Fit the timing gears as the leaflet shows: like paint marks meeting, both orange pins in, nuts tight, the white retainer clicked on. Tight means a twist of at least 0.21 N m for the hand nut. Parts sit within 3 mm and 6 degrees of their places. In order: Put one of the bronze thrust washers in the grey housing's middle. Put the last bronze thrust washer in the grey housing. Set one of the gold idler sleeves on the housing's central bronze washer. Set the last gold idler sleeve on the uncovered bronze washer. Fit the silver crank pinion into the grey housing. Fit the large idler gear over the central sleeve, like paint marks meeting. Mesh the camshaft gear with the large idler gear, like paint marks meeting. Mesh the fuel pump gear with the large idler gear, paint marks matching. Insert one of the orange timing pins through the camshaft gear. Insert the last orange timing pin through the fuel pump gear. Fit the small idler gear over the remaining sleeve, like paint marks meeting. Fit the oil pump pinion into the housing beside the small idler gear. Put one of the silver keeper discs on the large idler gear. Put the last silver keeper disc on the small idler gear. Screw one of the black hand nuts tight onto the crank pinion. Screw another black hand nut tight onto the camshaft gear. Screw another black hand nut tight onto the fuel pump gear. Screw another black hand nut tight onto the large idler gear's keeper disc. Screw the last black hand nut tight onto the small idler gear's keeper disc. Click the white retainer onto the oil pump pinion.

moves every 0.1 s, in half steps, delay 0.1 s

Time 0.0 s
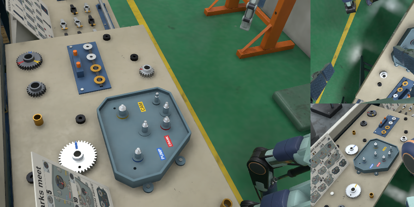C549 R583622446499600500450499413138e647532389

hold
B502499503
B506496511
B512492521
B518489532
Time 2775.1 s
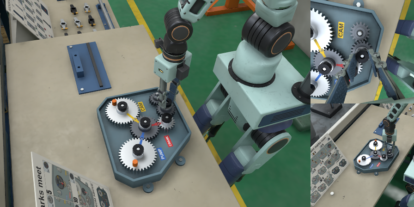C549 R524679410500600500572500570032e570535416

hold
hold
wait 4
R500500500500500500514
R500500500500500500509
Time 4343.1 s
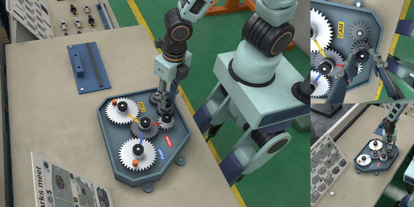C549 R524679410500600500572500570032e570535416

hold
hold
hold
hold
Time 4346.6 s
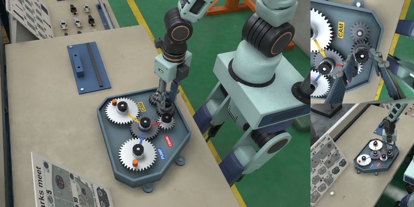C549 R524679410500600500572500570040e570535416

hold
hold
hold
hold
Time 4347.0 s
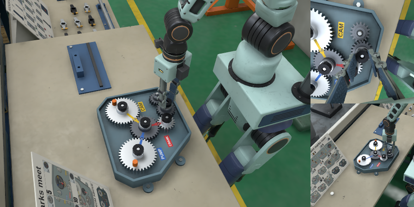C549 R524679410500600500572500570032e570535416

hold
hold
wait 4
R500500500500500500515
R500500500500500500509
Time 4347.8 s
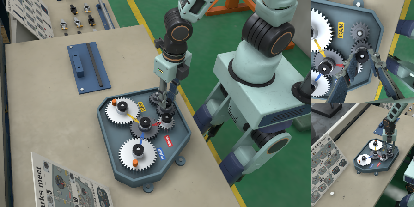C549 R524679410500600500572500570031e570535416

hold
hold
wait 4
R500500500500500500478
hold
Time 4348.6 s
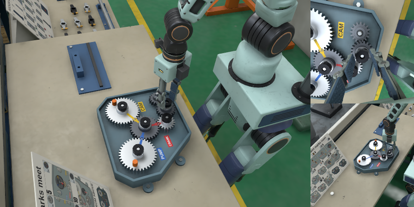C549 R524679410500600500572500570040e570535416

hold
hold
hold
hold
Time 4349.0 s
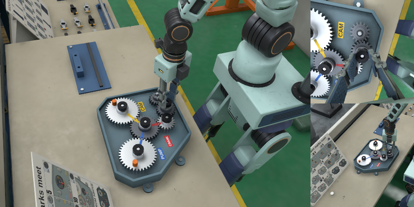C549 R524679410500600500572500570032e570535416

hold
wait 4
R500500500500500500515
R500500500500500500509
hold
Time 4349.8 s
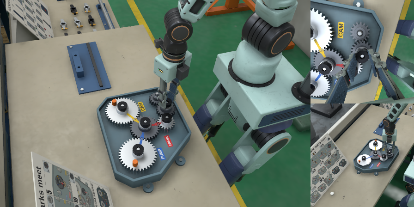C549 R524679410500600500572500570033e570535416

hold
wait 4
R500500500500500500478
hold
hold
